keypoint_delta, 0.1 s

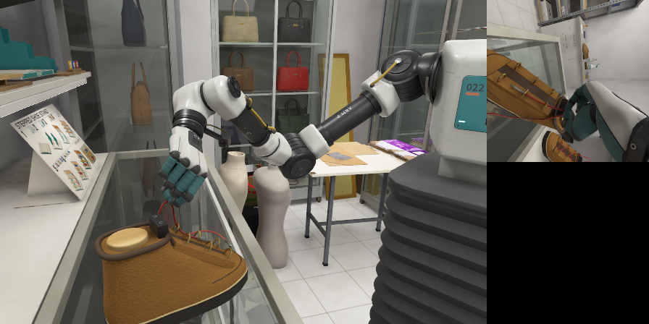R -135 247 523, -53 76 -37, 57 0 -82, 0, tips 17 40 108, 19 51 108, 7 45 63, -10 43 56, -22 41 51. Base. Camera 446, 0 31 95, 100 0 0

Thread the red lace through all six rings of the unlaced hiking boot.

R501518500499500500499500500t505525480i506478480m500500500r500500500l501500501 B500500500
